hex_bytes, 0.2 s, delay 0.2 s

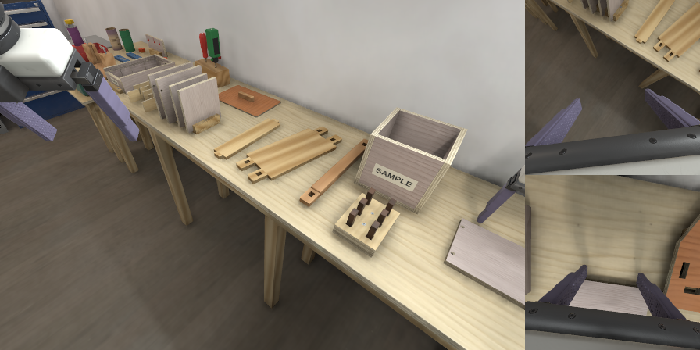R 555 470 324, 6 100 7, 75 0 -66, 100. L -284 229 349, 0 92 39, 100 0 0, 128. Base. Head 0 43. Camera 496, 0 68 73, 100 0 0

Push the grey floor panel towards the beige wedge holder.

7438357F37F97EC8DB384800800800800800800000800800800800800
